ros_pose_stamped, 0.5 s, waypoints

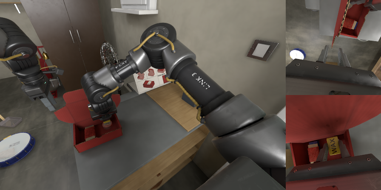R 584 -42 948, 46 0 -89, 0 -100 0, 34. L 629 151 1074, 0 -3 -100, -100 1 0, 32. Base. Camera 127 -37 1417, 71 -35 -62, -44 -90 0
right_pose: {position: {x: 0.5838, y: -0.0421, z: 0.9476}, orientation: {x: 0.971, y: -0.002, z: 0.238, w: 0.001}}
right_gripper: {position: 0.0340}
left_pose: {position: {x: 0.6290, y: 0.1509, z: 1.0744}, orientation: {x: 0.704, y: -0.710, z: 0.011, w: 0.013}}
left_gripper: {position: 0.0318}
base: {forward: 0.0000, left: 0.0000, turn_left: 0.000}

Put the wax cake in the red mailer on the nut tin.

right_pose: {position: {x: 0.5856, y: -0.0404, z: 0.9067}, orientation: {x: 0.971, y: -0.006, z: 0.240, w: 0.003}}
right_gripper: {position: 0.0001}
left_pose: {position: {x: 0.6292, y: 0.1491, z: 1.0743}, orientation: {x: 0.707, y: -0.707, z: 0.012, w: 0.010}}
base: {forward: 0.0000, left: 0.0000, turn_left: -0.001}
